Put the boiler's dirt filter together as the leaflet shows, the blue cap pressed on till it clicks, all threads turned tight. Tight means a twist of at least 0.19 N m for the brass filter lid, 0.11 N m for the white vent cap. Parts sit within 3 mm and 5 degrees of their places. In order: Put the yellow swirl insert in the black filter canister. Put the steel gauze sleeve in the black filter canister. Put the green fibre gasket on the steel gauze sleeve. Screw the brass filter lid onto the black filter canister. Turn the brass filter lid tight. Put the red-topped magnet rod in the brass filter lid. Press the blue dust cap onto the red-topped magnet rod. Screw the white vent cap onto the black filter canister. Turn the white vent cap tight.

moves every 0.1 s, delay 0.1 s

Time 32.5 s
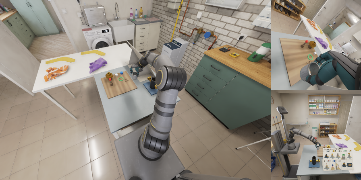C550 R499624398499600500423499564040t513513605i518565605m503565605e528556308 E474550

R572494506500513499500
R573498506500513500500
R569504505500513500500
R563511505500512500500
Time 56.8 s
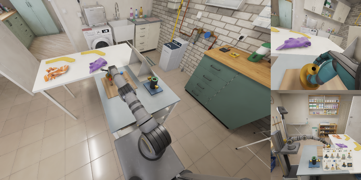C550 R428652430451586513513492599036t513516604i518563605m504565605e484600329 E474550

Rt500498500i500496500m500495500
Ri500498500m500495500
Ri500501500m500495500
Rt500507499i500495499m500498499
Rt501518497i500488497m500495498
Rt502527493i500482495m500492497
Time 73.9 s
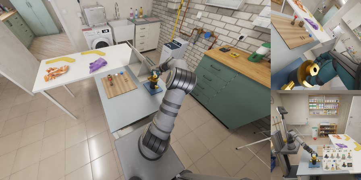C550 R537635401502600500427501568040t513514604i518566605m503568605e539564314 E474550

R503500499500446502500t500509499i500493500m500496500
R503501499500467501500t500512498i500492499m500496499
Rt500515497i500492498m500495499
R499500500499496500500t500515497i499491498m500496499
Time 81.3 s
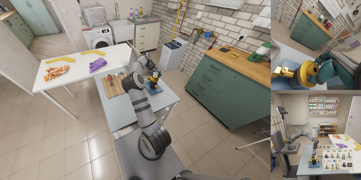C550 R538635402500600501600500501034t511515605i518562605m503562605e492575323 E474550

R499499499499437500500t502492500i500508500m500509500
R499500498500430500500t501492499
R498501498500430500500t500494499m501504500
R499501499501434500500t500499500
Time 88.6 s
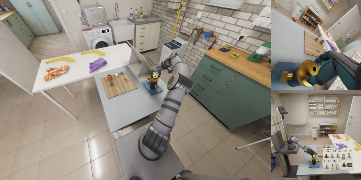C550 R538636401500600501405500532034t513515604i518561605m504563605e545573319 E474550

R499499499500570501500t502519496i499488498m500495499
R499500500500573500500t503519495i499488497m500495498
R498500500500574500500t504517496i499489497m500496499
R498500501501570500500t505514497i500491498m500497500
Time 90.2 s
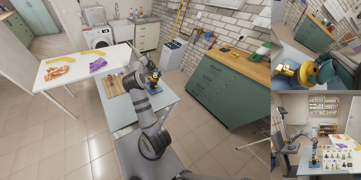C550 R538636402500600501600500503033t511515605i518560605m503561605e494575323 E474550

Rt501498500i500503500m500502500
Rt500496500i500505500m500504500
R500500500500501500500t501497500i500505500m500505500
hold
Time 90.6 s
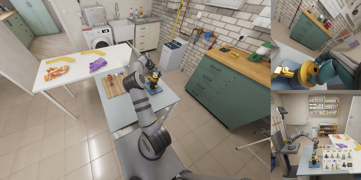C550 R538636402500600500600500500039t512512605i518565605m503564605e494576324 E474550

hold
hold
R500499500500477500500t500497500i500503500m500503500
R500499500500454500500
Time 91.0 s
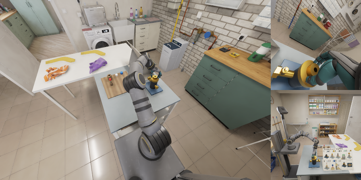C550 R538636402500600500600500502044t512511605i518568605m503568605e494575323 E474550

R499499499500434500500
R498501498500429500500
R498501499500430500500
R498501499500434500500
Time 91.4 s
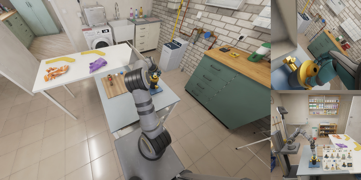C550 R538636402499600499572501569048t512509605i518570605m503570605e501560312 E474550

R499498499501438500500
R500497499501442500500
R500497500501443500500
R501497501501439500500
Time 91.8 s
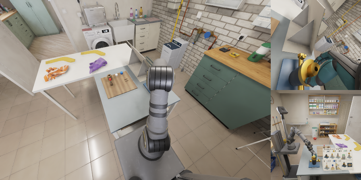C550 R538637401501600498514501599049t512509605i518570605m503570605e521554307 E474550

R501496501501434501500t500502500i500498500m500498500
R501496501501429502500t501503500m500499500
R501496501501427502500t501509499i500494500m500497500
R501497501501426502500t501514498i500491499m500495499
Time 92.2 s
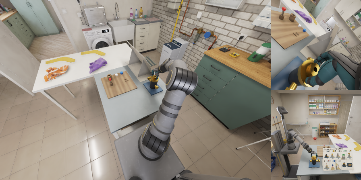C550 R537636401502600499442502582044t513512605i518568605m503568605e539561310 E474550

R502499500501428502500t500501500i500499500m500499500
R503500499500446502500i500497500m500495500
R502500500500467501500t497500500i500500501m500500501
Rt499508499i500495500m500498500
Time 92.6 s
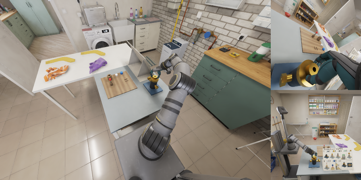C550 R538636401501600501404500529037t513514605i518563605m503564605e546576321 E474550

R500500499500496500500t500515497i500491498m500497499
R499500500500518500500t500501500i500498500m500498500
R499500501500541501500t500501500i500498500
R498499501500561501500t501508499i500493499m500499500
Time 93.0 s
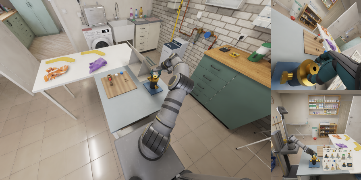C550 R538636401501600501408500540033t512516604i518561605m503562605e546573319 E474550

R499500500500570501500t502518497i499489498m500496499
R499500499500574500500t504520495i499488497m500495498
R499501500500574500500
R498501501500570500500t505515497i499490498m500498500
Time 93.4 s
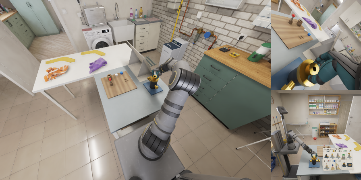C550 R538636401501600499464501593029t510518604i518560605m503560604e535558308 E474550

R498501501501564500500t505512498i500491498m500499500
R498501502501559500500t505510499i500492499m500500501
R498501502501558500500t505508499i500493499
R498500503501559500500t506507499i499494499
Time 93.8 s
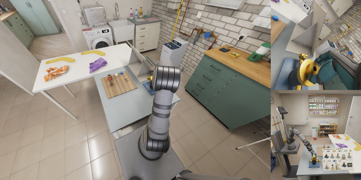C550 R538636402499600499532501595030t511518604i518561606m503560605e516554308 E474550

R499500503501563499500t506506499i499495499m501500500
R499499504501568498500t505505500
R499498504501572498500m500501500
R499499504500572498500t503506499i500496499m499500500
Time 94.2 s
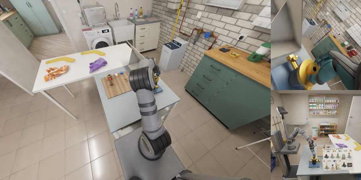C550 R539636402498600500587502550032t512516605i517560605m504561605e498563315 E474550

R499499503500556498500t502503500i500499500m499500500
R499500502500535498500t500501500i500501500m500499500
R499500501500516499500t501500500i500502500m501501500
R500500500500507499500t501499500i500502500m501501500
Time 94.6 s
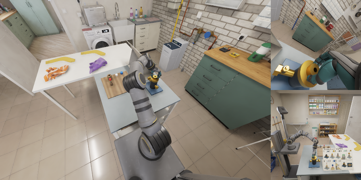C550 R538636402500600501600500502034t512515605i517561605m503562605e494575323 E474550

R500500500t500498500i500503500m501502500
Rt500496500i500505500m500504500
Ri500505500m500504500
hold
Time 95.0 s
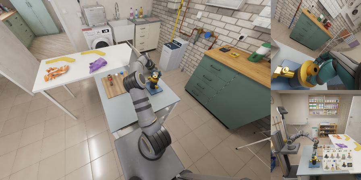C550 R538636402501600501600499499041t512512605i517566605m504566605e494575324 E474550

Rt501499500
hold
Ri500501500
Rt500496500i499505501m500493497
Rt500489501i498513501m500478485
Rt500482500i496516500m501472469
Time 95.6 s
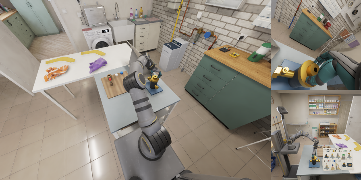C550 R538636402501600501600499499047t512507605i517573606m503560602e494576324 E474550

Rt500482498i496516497m501476463
Rm502480469
Rm502486476
hold
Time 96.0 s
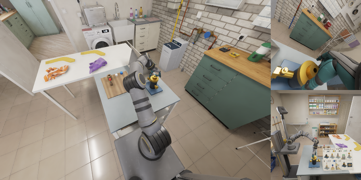C550 R538636402501600501600499499059t512490603i513588604m505537567e494575324 E474550

Rm500500495
hold
hold
R500500500500498500500t500502501i500497501
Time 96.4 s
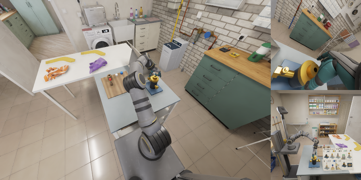C550 R538636402501600501600499499061t512490603i513589603m505537562e494576324 E474550

R500500500500485500500i500498501
R500500500500470500500t500504501i500496501
R500499499500458500500i500497501
R499499499500452500500i500495501
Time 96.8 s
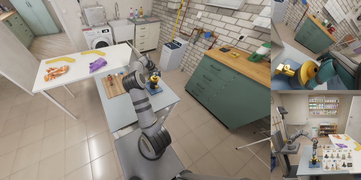C550 R538636402500600501597499524055t512493604i513585605m505537562e494570319 E474550

R500499499500451500500t500502501
R499500499500451500500t500506501i500493501
R500500499500451500500t500503500i500498500
R500500499500451500500t500504500i500496500
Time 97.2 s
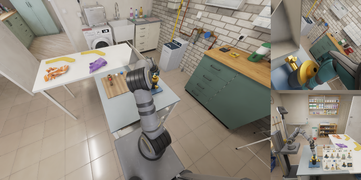C550 R538636402500600500570500571048t513498605i513579606m505537562e502559311 E474550

R501500500500451500500t500502499i500497499
R501499500500451500500t500503500i500496500
R501498500500451500500t500504500i500496500
R501497500500451500500t500505500i500495500
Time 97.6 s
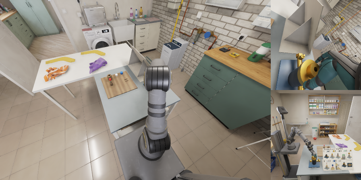C550 R538637401501600499522501597043t513501605i513575605m505537562e519554307 E474550

R501497501501451501500
R501497501501451501500t500504500i500495500
R501498502501450502500t500504500i500496500
R501498502500453502500t500506500i500494500
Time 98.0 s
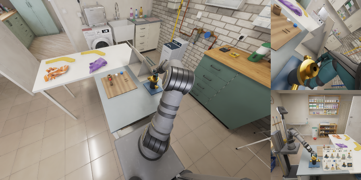C550 R538636402502600500468501595035t513506605i513569605m505537562e535557307 E474550

R500499501500467502500t500510500i500490500
Rt500510500i500489500
R500500500500496501500t500510500i500495500
R500500500500501501500t500503500
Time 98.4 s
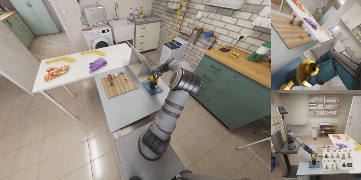C550 R538636402501600501443500582022t512514605i513561606m505537562e541561310 E474550

R500500500500503501500t501508498i501489497m500500499
R500500500500506500500t502518496i503479494m500500497
R500500501500518500500t502523493i504475491
R500499500500533500500m500500497
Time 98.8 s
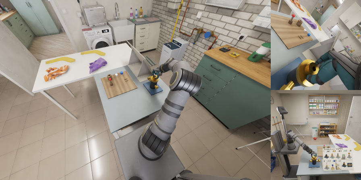C550 R538636402501600501449500586019t513516604i514559605m505537560e540560309 E474550

R499500500500544500500t502525493i503474491m500500497
R499499499500547500500i501475491
R499499500500535500500t506524493m500500497
R498499499501520500500t510524493
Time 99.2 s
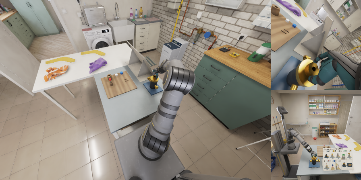C550 R538636402500600500493500600017t507517604i519557605m505537557e529555307 E474550

R499499500
Rt513525493m501500498
hold
Rt513524493m500500498
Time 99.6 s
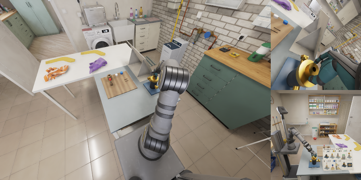C550 R538636402501600501500499600018t508517604i517558605m506537554e527554306 E474550

Rt513524493i499477491m500501498
R499499500
R499499500499505500500t513523493i499478492
R500499500499512500500t513522494i501480493
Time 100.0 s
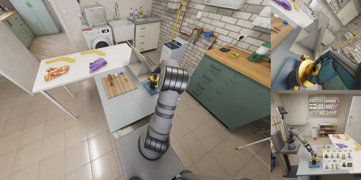C550 R538636402501600501500499600019t511516604i513558605m506538552e527554306 E474550

R500499500500515500500t511521494i502481494
R500499500501512500500t509520495i503483495
Rt508519495i502483495
R501499500500503500500i501483495
